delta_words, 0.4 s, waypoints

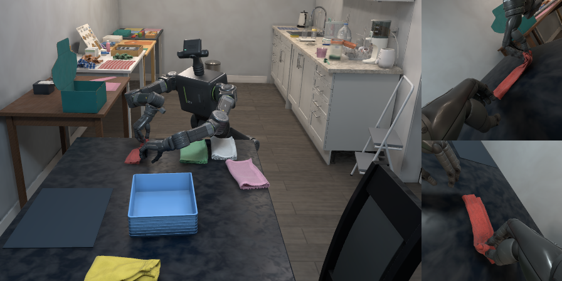R -329 821 2036, 9 99 6, -81 11 -57, 0, tips 13 36 125, 24 49 125, 4 52 127, -13 47 122, -27 49 109. L -273 826 1826, -39 90 17, 82 43 -38, 30, tips 15 -24 124, 21 -69 125, 4 -69 125, -12 -69 122, -28 -71 109. Base. Camera 1632, 1 37 93, 100 -2 0

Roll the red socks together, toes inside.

R left 9 up 9 near 7 tipaway 7 ccw 5 tipright 9t504525490i496487495m501493496r500500500l500500500 L right 0 open 1t500501500l500500500 B500500500
